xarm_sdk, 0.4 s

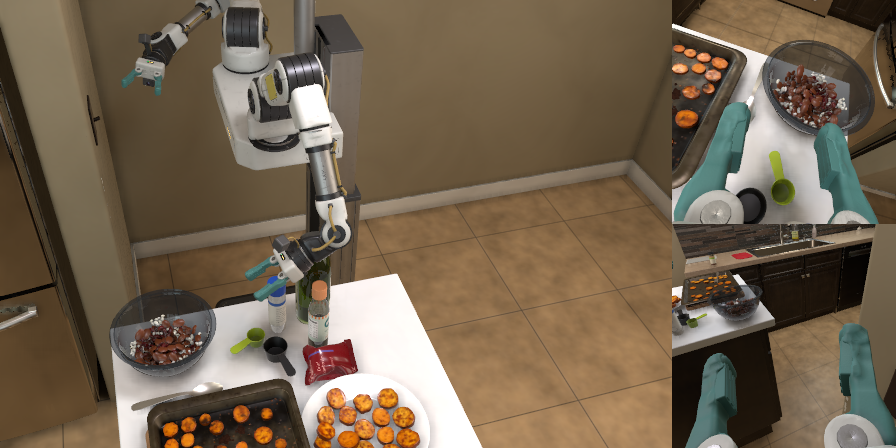R 350 -117 296, 39 92 -7, 91 -37 17, 72. L 196 608 243, 87 9 -48, 10 -99 -1, 46. Camera 370 1631 1346, -23 -70 -67, -96 28 3
right.set_servo_cartesian([349.8, -116.9, 295.9, 112.0, -79.1, 135.3])
right.set_gripper_position(850)
left.set_servo_cartesian([195.9, 608.1, 243.5, -178.4, -61.6, 4.4])
left.set_gripper_position(543)

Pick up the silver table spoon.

right.set_servo_cartesian([350.3, -116.7, 295.8, 111.8, -79.2, 135.5])
left.set_servo_cartesian([260.8, 648.9, 186.2, -179.1, -53.7, 2.9])
left.set_gripper_position(461)
